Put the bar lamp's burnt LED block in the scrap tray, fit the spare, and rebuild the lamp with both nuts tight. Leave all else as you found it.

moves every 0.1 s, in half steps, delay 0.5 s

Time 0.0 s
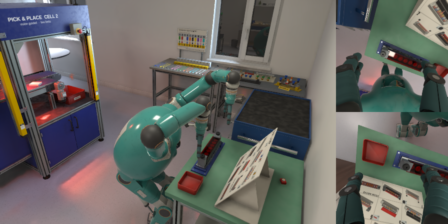C528 R543673486499600500516500599126t500425646i512574647m488574647e487627437 L589660544499600500484500401126t500575645i512426647m488426647e576627614

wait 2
R503498497
R506496491501498498500e494502498
R509494484502498494500e488504497
R512490478500498492500e485504496
R516486473500498492500e484504498
R520484466501496490500e480508497
R520482458501496488500e477510494
R519482451501496488500e475512493
R519480445499494487500e473512493
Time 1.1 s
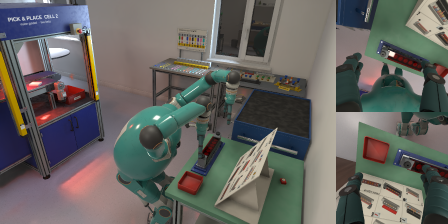C528 R545672483503600501515499599126t500425646i512574647m488574647e485628437 L589660544499600500484500401126t500575645i512426647m488426647e576627614

R517480436500494485500e471516492
R514480431500494484500e468520489
R512482425498494483500e470522490
R509486420498494485500e472524490
R506490417497494487500e472526490
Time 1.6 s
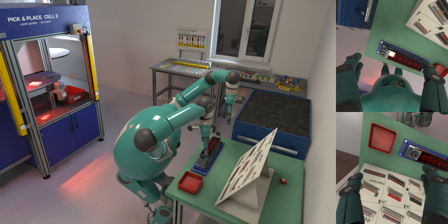C528 R550667470514599502511496599126t500425646i512574647m488574647e479631435 L589660544499600500484500401126t500575645i512426647m488426647e576627614

R503494412497494487500e474528489
R499500411497492487500e475532487
R495508412497492489500e477536485
R492514413496492491500e481538485
R491520417496492491500e483538485
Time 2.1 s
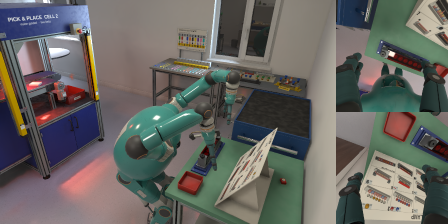C528 R553663450527596504504495600126t500425646i512574647m488574647e471638432 L589661544499600500484500401126t500575645i512426647m488426647e576627614

R490526423496492493500e485538486
R491530427495492495500e489536487
R491534433497490497500e495536486
R491538440497490497500e495536488
R492540446497490497500e497534489
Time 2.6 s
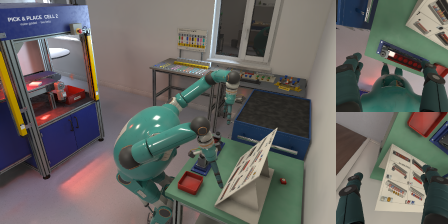C528 R552665426537593505496496600126t500425646i512574647m488574647e465648428 L589660544499600500484500401126t500575645i512426647m488426647e576627614

R494538455498490499500e499530489
R494536461498492499500e500526492
R496534468498492499500e500522494
R497530474498494499500e502520494
R497524481498494499500e503514495
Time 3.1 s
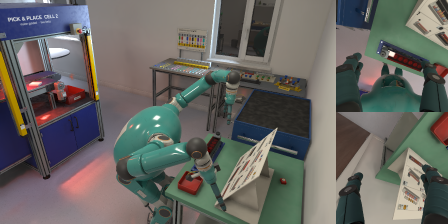C528 R549675408540591507486499599126t500425646i512574647m488574647e463658424 L589660544499600500484500401126t500575645i512426647m488426647e576627614

R498518485e501514496
R499512489499498502500
R499508496499498502500
hold
hold
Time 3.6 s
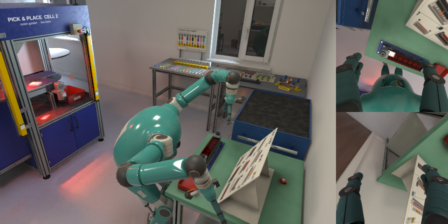C528 R548684400540591509479500598126t500425646i512574647m488574647e464664422 L589660544499600500484500401126t500575645i512426647m488426647e576627614

R519502493500496500500 L505506520500506500500
R538504483500490500500 L511512544500514500500
R561508475499484502500 L518518571500522500500
R577510469499478502500 L522524589500528500500
R587512463498476501500 L522526595500532500500
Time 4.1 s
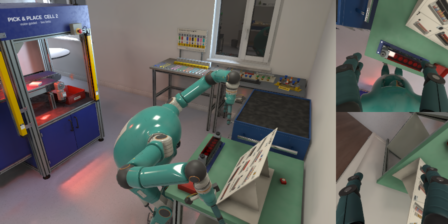C528 R548686399539591509477500597126t500425646i512574647m488574647e464665422 L589660544499600500484500401126t500575645i512426647m488426647e576627614

R589512462498476501500 L521524591500530500500e491528580
R587512463498476499500 L518520571502524501500
R580510466498478499500 L512514549502516501500
R564510472498484499500 L506506524500508500500
R545508481498490499500
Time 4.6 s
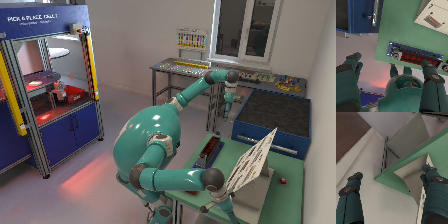C528 R565688392536592516461500592126t500425646i512574647m488574647e483661417 L594666564500600500463500407126t500575645i512426647m488426647e577634632

R522502489
R505500495500498500500 L498500499
hold
hold
R500498500 L500498500
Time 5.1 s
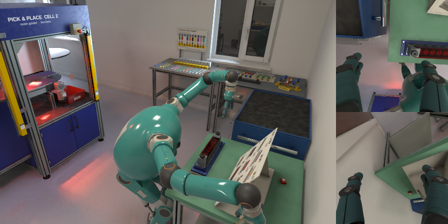C528 R583691384533592521446500584126t500425646i512574647m488574647e510659418 L596669575500600499451499413126t500575645i512426647m488426647e576638642

R500486500e496492499 L500488500501500498500e514512493
R500468500499500498500e498482499 L498470499e528516487
R500456500e502474501 L498456499e525502484
R498450499e508470502 L498450499e509478488
R500448500e512468503 L500448500e498460493
R500456500e510466503 L500456500e492456498
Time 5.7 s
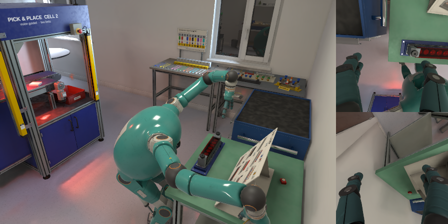C528 R584690383532592522445500583126t500425646i512574647m488574647e512659418 L596668575500600500451500413126t500575645i512426647m488426647e577639641

R500476500e504472501 L502474499e493464502
R502494501499500502500e504490499 L504494499e500484500
R502504499 Le502500501
L500502500499500502500
hold
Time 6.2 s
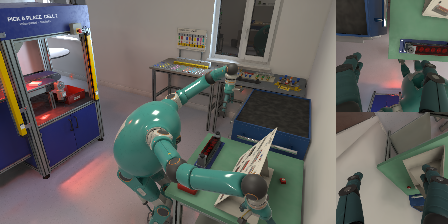C528 R584677384534592521445501583126t500425646i512574647m488574647e513650418 L596655575501600500451500413126t500575645i512426647m488426647e579632639

hold
R483504508501506504500t500504500i500496500m500496500 L493504517501488498500t500496500i500504500m500504500e485492523
R469510514499510510500t500512500i500488500m500488500 L488510538503474497500t500488500i500512500m500512500e476492541
R448516525496514515500i500489500m500489500 L477516560503458497500t500488500i500512500m500512500e466500563
R433522532495520519500t500510499i500490499m500490499 L471522577501448496500t500490500i500511500m500511500
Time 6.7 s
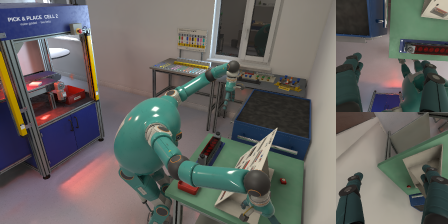C528 R584676383533592521445500583126t500425646i512574647m488574647e514649418 L596654575500600500451500413126t500575645i512426647m488426647e579631639

R426528536494522521500t500507499i500490499m500490499 L469524585501442496500t500493500i500511500m500511500
R424530537494524521500t500506500i500489500m500489500 L468524589502438494500t500495500i500511500m500511500
R421530539494524523500t500506500i500488500m500488500 L468526589502438494500t500495500i500511500m500511500
R422528537492524523500t500507500i500487500m500487500 L468526589502438494500t500494500i500511500m500511500
R426528536492524521500t500508500i500488500m500488500 L469526591502438494500t500492500i500511500m500511500
